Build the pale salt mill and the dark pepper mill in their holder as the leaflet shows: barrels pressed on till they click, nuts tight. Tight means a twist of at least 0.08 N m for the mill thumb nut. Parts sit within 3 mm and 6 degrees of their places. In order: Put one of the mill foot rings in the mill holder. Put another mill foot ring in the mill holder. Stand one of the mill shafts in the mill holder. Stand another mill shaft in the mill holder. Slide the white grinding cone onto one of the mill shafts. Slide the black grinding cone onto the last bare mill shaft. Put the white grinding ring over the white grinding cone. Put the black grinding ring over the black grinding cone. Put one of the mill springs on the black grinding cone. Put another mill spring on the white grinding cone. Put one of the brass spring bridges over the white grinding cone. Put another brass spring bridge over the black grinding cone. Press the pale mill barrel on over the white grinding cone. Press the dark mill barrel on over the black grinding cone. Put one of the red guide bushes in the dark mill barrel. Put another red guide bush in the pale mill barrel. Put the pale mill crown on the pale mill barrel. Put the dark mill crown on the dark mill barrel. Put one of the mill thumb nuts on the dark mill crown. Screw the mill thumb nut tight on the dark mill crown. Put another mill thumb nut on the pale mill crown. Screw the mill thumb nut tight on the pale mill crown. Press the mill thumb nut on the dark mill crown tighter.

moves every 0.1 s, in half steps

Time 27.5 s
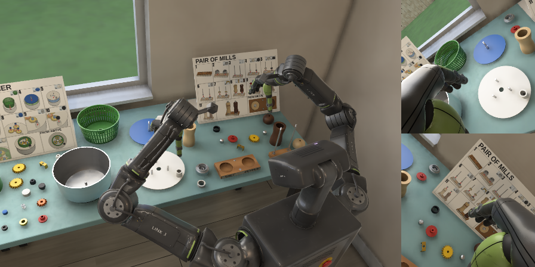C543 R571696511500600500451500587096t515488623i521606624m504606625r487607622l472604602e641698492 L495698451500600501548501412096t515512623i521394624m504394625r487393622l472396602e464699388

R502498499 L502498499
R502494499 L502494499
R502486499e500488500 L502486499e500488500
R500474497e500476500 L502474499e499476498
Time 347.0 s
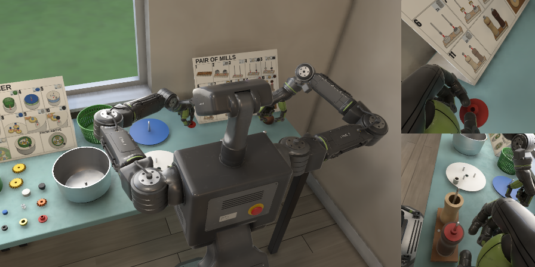C543 R584718505500596471400500498013t517527606i517567608m506544574r490540566l479540559e657691470 L510752538527596492469501405003t518467607i519443608m507455565r490458558l478458552e441695461

L554442410t500495497l500500499e483440488
L555440409t500494497i501506497m500500498r499499498e490450490
L554440410e497452493
L554440410t500495498i501506498
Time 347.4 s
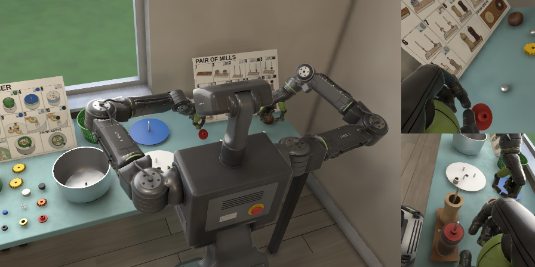C543 R584718505500596471400500498013t517527606i517567608m506544574r490540566l479540559e657691470 L522740519527596492469501405000t518462604i520447606m507455563r490457556l478458551e437683458

L554442410t500497499
L553446416t499500502i499501502m500501511r501503510l501503508
L533466448t499499502i499500502
L509488482t500498502l501502507
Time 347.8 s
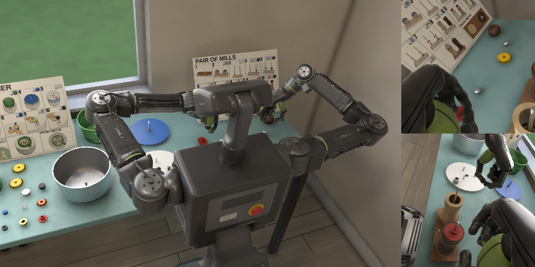C543 R584718505500596471400500498013t517527606i517567608m506544574r490540566l479540559e657691470 L532731503527596492469500405000t517462606i519448607m507457571r490460563l479461557e439675458

Lt500496501
L499498498500500500500t500499500
Lt500498498i500503498m499500499r500500499l500499499
L499498496i501504498m500500498r500500498l500500498
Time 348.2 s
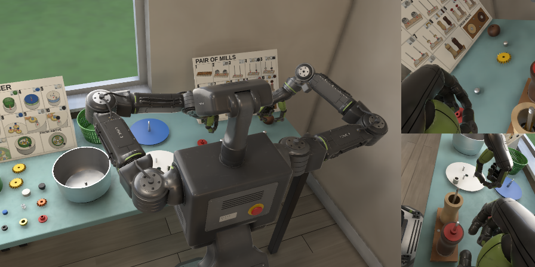C543 R583718505501596471400500498013t517527606i517567608m506544574r490540566l479540559e657691470 L532731503527596491469500405000t517460607i519448608m507457574r490460566l479461559e439675458

L495506504500498500500t500500499i500501499
L490520513500492500500t500507501i499492500m500500501r499500500l501500500
L481540528500484500500t500513500i498485500r500500502l500500502
L473558543500478500500t500513501i498484500r500500502
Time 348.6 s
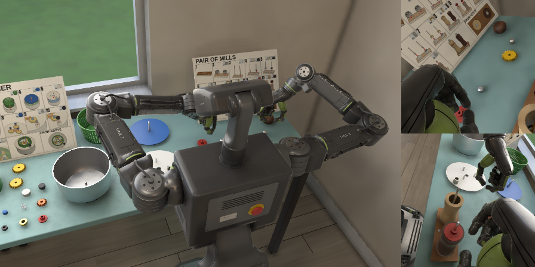C543 R584718505500596471400500498013t517527606i517567608m506544574r490540566l479540559e657691470 L530735507527596493475500403001t517466606i518442607m506457573r490460565l479461558e439678458

L467574552500474500500t500509501m500500501r500500501
L466578556502472499500t500504500e510554512
L467576552502474499500e510550510
Re498508501 L471568547502476499500e512546508
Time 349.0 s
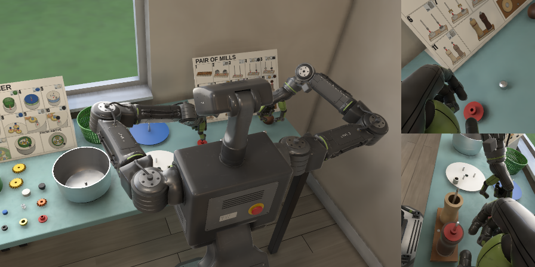C543 R584718505500596471400500498013t517527606i517567608m506544574r490540566l479540559e657691470 L523752519529596498494500400015t517475607i517431608m506457574r490460566l478461560e441689461

Re498504501 L478554530500482500500e511538507
L490530516500490500500
L495516504
hold
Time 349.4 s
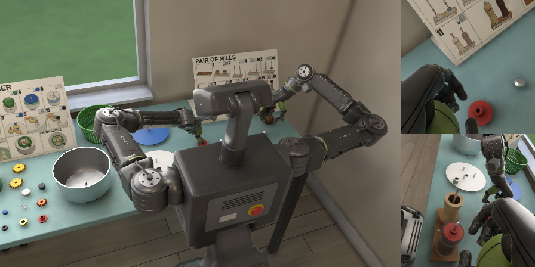C543 R584718505500596471400500498013t517527606i517567608m506544574r490540566l479540559e657691470 L521760524529596500503499400016t517475606i517431608m506457574r490460566l478461560e442695462

hold
hold
L507518505
L515538509
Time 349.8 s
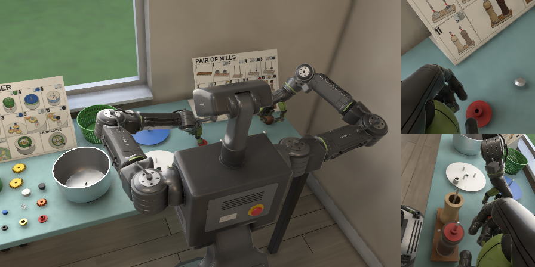C543 R584718505500596471400500498013t517527606i517567608m506544574r490540566l479540559e657691470 L522763525529596500503499400016t517475606i517431608m506457574r490460566l478461560e443697462

L512540506t500497499i500503499m500500499r500500499l501500499
L506530501503500500500t500499500i500500501m499500500r500499500l501500500
L500516500t500498499i500502499r500500499l500500499
Lt500501500i500500501m500500501r500500501l500500501
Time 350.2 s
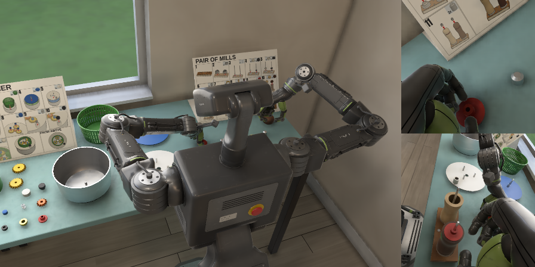C543 R584718505500596471400500498013t517527606i517567608m506544574r490540566l479540559e657691470 L523769526529596501503500400013t517473606i517433607m506457574r490460566l479461559e445702463

Lt500499500i500503499m501500500r500500499l500500499
Lt500497501i500504501r500500501l500500501
Lt500496501i500505500
Lt500496500i500505500
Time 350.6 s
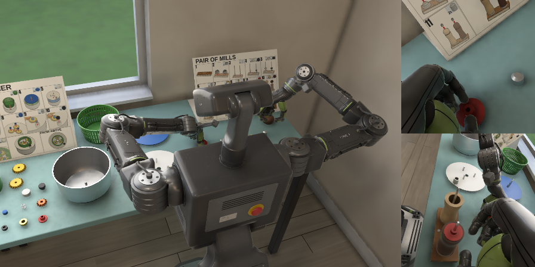C543 R584718505500596471400500498013t517527606i517567608m506544574r490540566l479540559e657691470 L523769526529596501503500400008t517470607i518437608m507457574r490460566l478461560e445702463

Lt500497500i501505500
Li500505500
Lt500498500i500505500
Lt500502500i500501500
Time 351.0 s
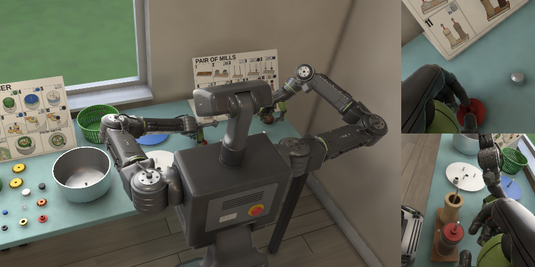C543 R584718505500596471400500498013t517527606i517567608m506544574r490540566l479540559e657691470 L523769526529596501503500400004t517468607i518441608m507457574r490460566l478461560e445702463

Lt500499498i500502498r500500499l501500499
Lt501496497i501504497m500500497r500500497l501500497
Lt501494497i501505497
Lm500500497r500500497l501500497
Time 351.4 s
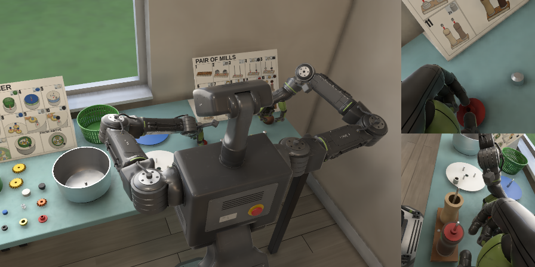C543 R584718505500596471400500498013t517527606i517567608m506544574r490540566l479540559e657691470 L523769526529596501503500400003t518467606i518441607m507457571r490460564l479461557e445702463

Lt500495498i501506497m500500497r500500497l501500497
Lt500497499i501505498m500500497r500500497
Lt500499499i501503499m500500497r500500497l500500498
Lm500500497l500499498
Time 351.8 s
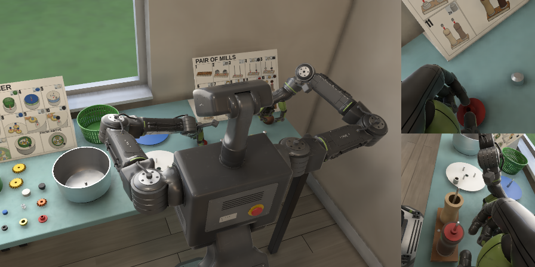C543 R584718505500596471400500498013t517527606i517567608m506544574r490540566l479540559e657691470 L523769526529596501503500400003t518467606i519441608m507457568r490460560l479461555e445702463

Lm500499498r500499498l500499499
L499492496
L501482492e503482503
L506464482500502500500
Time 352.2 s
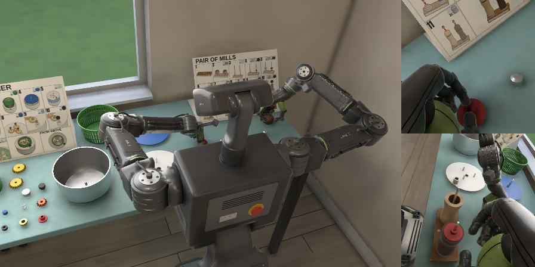C543 R584718505500596471400500498013t517527606i517567608m506544574r490540566l479540559e657691470 L523766525529596501503500400003t518467606i519441608m507456566r490459559l479460554e445700463

L513446469500504500500
L519428451500508500500
L527414437500510500500
L532406428500510500500t500498499i500504498r499499500l500499500e495442497
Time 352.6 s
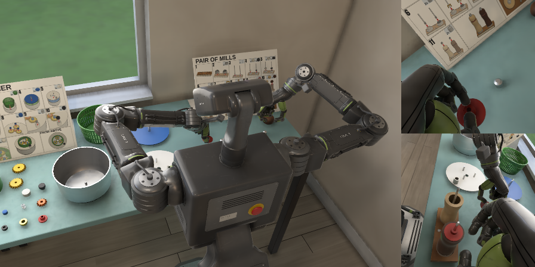C543 R584718505500596471400500498013t517527606i517567608m506544574r490540566l479540559e657691470 L528751514529596500497500400003t518467606i519441608m507456566r490459559l479460554e443692462

L532406422499510498500i500505498m500500499r499499499l500499499e499434496
L534406421499512498500t500497499m500500498e503434495
L534410424498512501500t500496498i501506498r500499498l500499498
L533420432498510501500t500495497i501506497m500499498r500499498
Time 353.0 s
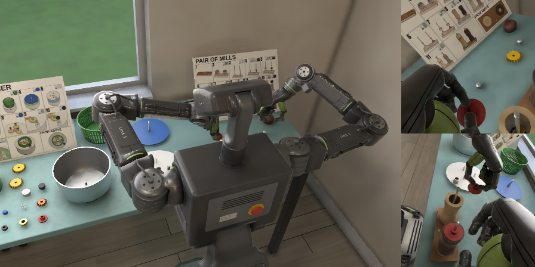C543 R584718505500596471400500498013t517527606i517567608m506544574r490540566l479540559e657691470 L536732498528596497489500401003t518467607i518442608m507456564r490458558l478459552e443678461

L527440445498508501500r500499498
L521462462499506498500t500493497i501508496l500500499
L514480479499504498500t500495498i501507497m500500499r500499499
L505490491t500497498i501505498
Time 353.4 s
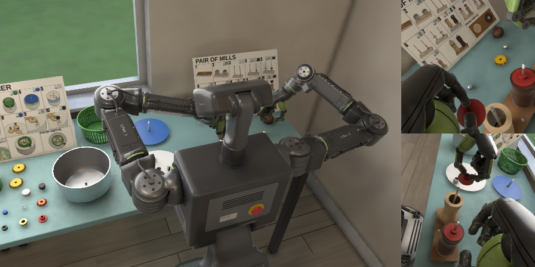C543 R584718505500596471400500498013t517527606i517567608m506544574r490540566l479540559e657691470 L540725491528596496486500401004t518467607i518442608m507455563r490457556l478458551e445672461

Lt500497498i501504498m500501501r500500501l501500501
Lm500501503r500501502l501501502
hold
L500498497r500501502
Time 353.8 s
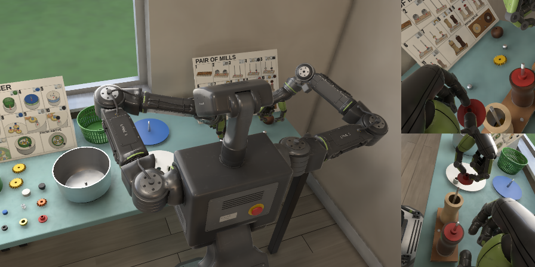C543 R584718505500596471400500498013t517527606i517567608m506544574r490540566l479540559e657691470 L540725491528596495486499401003t518467607i519442609m507456566r490458558l479459553e446672461

L503498497500500497500
L506498498
L507500497499500496500
L509500495499500496500
